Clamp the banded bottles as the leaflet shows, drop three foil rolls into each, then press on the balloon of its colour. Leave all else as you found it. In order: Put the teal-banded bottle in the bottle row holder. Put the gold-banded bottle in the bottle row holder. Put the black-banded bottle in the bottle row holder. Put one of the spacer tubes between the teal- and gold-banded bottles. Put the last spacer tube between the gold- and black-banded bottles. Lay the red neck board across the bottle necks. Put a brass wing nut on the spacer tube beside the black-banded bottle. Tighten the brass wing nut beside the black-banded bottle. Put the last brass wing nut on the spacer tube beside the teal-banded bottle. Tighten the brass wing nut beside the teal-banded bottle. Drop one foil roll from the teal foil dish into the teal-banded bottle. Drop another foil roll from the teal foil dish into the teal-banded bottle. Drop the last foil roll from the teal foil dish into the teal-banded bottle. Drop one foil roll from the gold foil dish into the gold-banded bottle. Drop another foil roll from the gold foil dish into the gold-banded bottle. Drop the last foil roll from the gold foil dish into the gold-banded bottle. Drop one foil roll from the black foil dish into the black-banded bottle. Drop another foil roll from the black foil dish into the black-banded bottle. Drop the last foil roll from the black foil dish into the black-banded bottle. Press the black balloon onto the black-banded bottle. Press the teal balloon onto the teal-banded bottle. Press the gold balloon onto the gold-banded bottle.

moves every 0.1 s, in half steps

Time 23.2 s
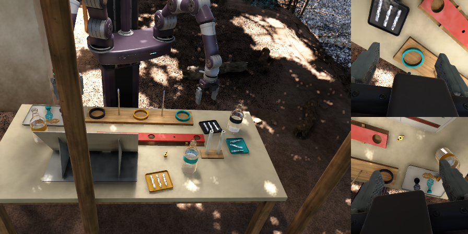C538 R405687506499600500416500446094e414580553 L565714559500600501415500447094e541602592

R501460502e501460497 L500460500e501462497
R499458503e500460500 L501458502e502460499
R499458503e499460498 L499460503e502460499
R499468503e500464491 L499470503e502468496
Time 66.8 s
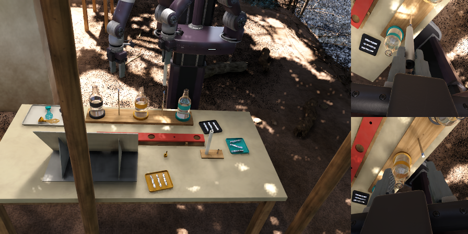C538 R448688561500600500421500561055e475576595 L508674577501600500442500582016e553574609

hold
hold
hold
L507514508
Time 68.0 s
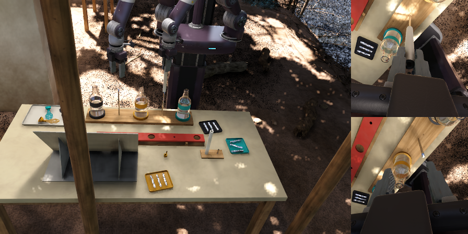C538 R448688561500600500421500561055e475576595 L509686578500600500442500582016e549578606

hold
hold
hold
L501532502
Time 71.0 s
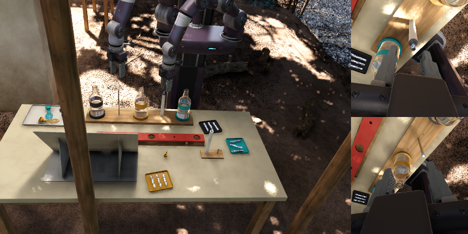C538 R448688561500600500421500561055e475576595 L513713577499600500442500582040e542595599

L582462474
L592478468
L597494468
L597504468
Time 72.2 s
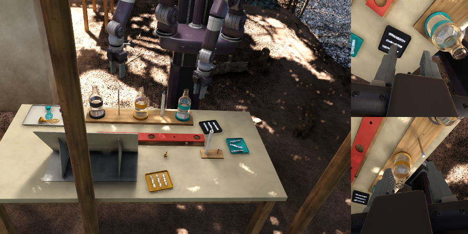C538 R448688561500600500421500561055e475576595 L556710563499600500442499582040e568587585

hold
B500494500
B500485500
B500474500
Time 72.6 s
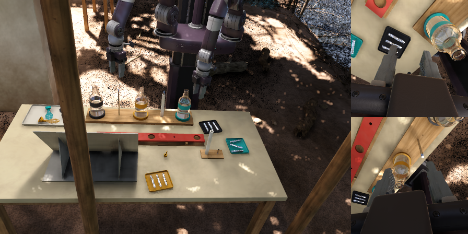C538 R447688561500600500421500561055e472576595 L554710563499600500442499582040e565587584

B500463500
B500454500
B500448500
B499443501
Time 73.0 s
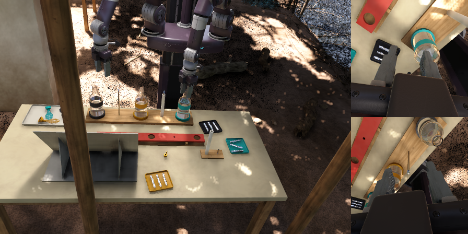C538 R427688559500600500421500561055e454576593 L535710561499600500442499582040e547587583

B499440501
B500438500
B500440500
B500444500
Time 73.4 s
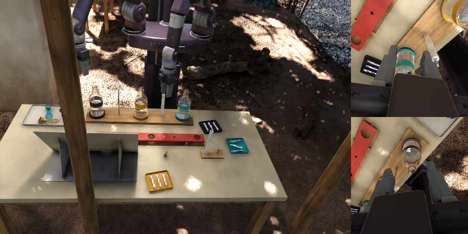C538 R401689557501600500421500561055e428576591 L509710559500600500442500582040e521587581

B500449500
L506498503 B500457500
B500465501
B500476501
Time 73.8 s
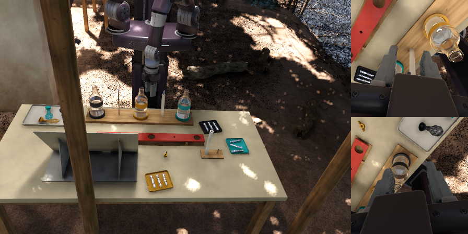C538 R382689555501600500421500561055e410576589 L490710557500600500442500582040e503587579

B500487500
hold
hold
hold
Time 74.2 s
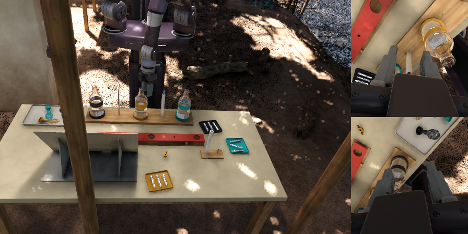C538 R380688555500600500421500561055e407576589 L487710557499600500442499582040e500587579

hold
hold
hold
hold
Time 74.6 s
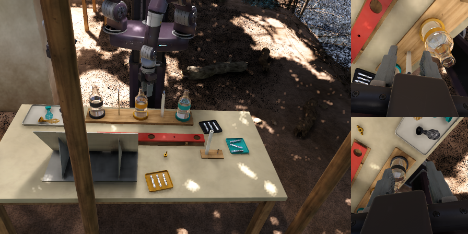C538 R379689555501600500421500561055e406576589 L487710557500600500442500582040e499587579

hold
L532500487500486500500
L559504471500470500500
L579506462500458500500
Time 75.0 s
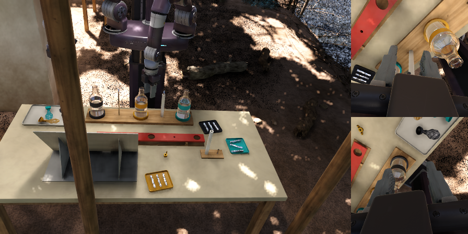C538 R380688555500600500421500561055e406576589 L493711553499600500434499575040e503588576

L591506457500452500500
L596506454500450500500
L598506453499450498500
L597506452499450498500
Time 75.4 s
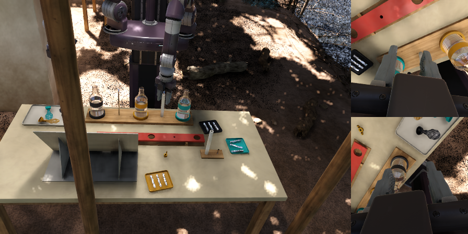C538 R380688555500600500421500561055e406576589 L512712543499600501412499547040e518590570

L597506452499450498500
L598506451499448498500
R501498502 L599508452499448498500
L599506452499450498500
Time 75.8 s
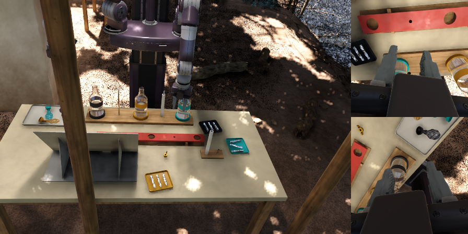C538 R380688555500600500421500561055e406576589 L532714533499600500401499512040e532595566

L597506452499450498500
L597506452499448498500
L597506452499450498500
L597506452499450498500
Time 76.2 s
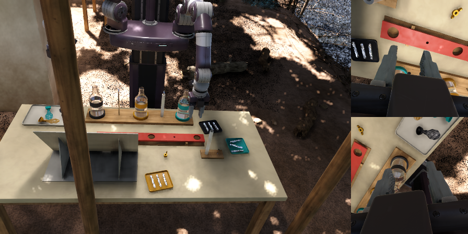C538 R380688555500600500421500561055e406576589 L552716522499600501403499475040e544602563

L595506453499450498500
L588504457499454498500
L574502465499462498500
L545502479499478498500
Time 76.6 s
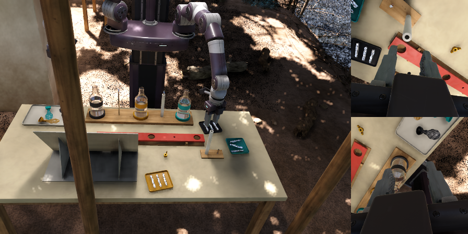C538 R380688555500600500421500561055e406576589 L570717513499600501416500445040e554613562

hold
L501498502497498499500
hold
hold
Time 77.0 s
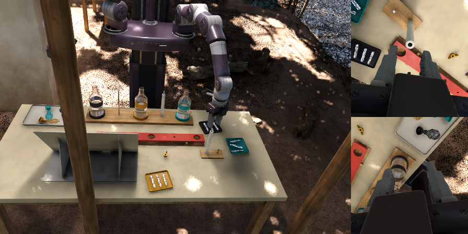C538 R380688555500600500421500561055e406576589 L572717512500600500418500442040e555614562

hold
hold
L500498500
hold
hold
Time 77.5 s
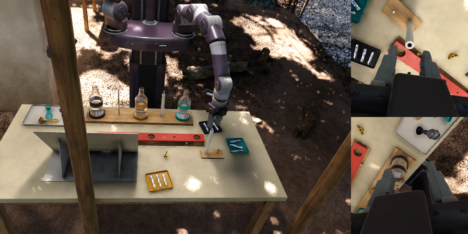C538 R380688555500600500421500561055e406576589 L572717512500600500418500442040e555614562

hold
L499524503500500500496
L499550503502500499500
L499562503
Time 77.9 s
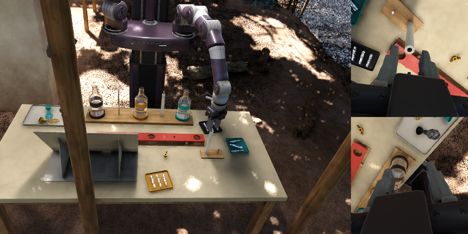C538 R380688555500600500421500561055e406576589 L572724512500600501418501442036e555619561

L498556501
L499544503
L501530502
L501512502
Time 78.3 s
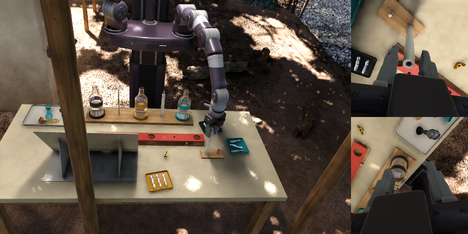C538 R380688555500600500421500561055e406576589 L572733512500600501418501442036e555628560

hold
hold
hold
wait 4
L499498503500500500464
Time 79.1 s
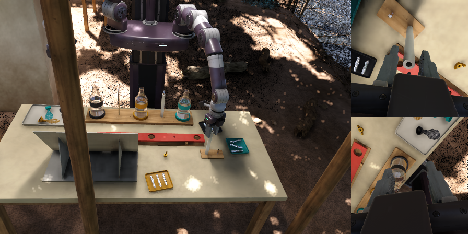C538 R380688555500600500421500561055e406576589 L572733512500600501418501442036e555628560

hold
hold
hold
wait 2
L502466503
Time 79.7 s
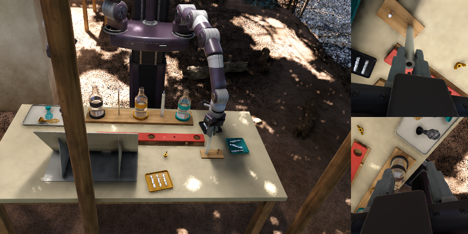C538 R380688555500600500421500561055e406576589 L571733512500600501418501442016e555628560

L500436504
L494426506500502500500
L483434510500504500500
L459444521501510502500
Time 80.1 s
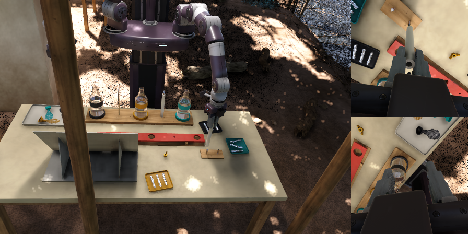C538 R380688555500600500421500561055e406576589 L569718513500600500417500444016e554615561

L434456533501516502500
L418462542501520502500
L408462545501522502500
L407462546503522501500
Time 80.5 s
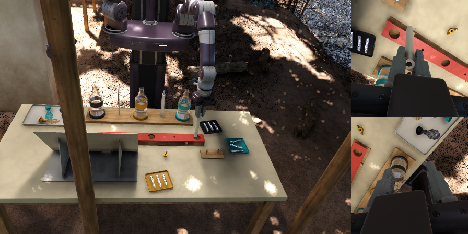C538 R380688555500600500421500561055e406576589 L552710521500600499410500457016e545600564

L407462546503522501500
L407464546501524502500
L408466548501524502500
L406466549501522502500
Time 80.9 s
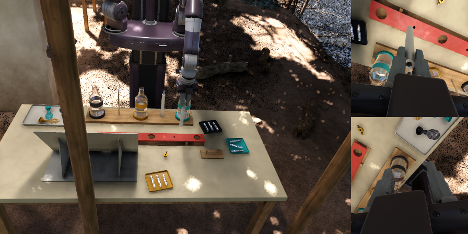C538 R380688555500600500421500561055e406576589 L532703530500600500404500473016e533589570

L407466546501522502500
L407466546503522501500
L407466546501522502500
L407466546501522502500
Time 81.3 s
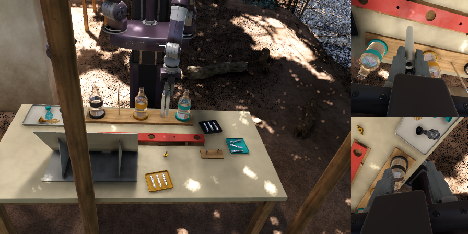C538 R379688555500600500421500561055e406576589 L512696540500600500401500488016e520580577

L408466548501524502500
L408466548501524502500
L407468546501522502500
L407468546503522501500
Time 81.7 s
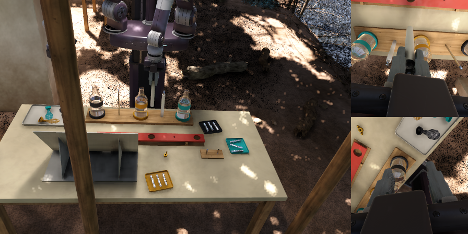C538 R379688555500600500421500561055e406576589 L492689549501600500400501505016e509574585

L407468546503522501500
L407468546501522502500
L407466546501522502500
L408468548501524502500
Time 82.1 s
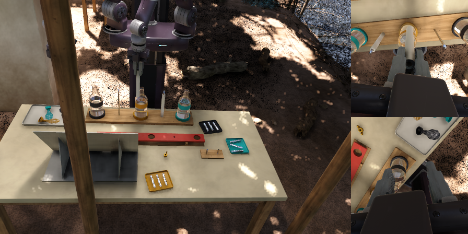C538 R379688555500600500421500561055e406576589 L473682558501600500402501521016e500571593

L408468548501524502500
L407468546501522502500
L408470545501522502500
L417472540501520502500
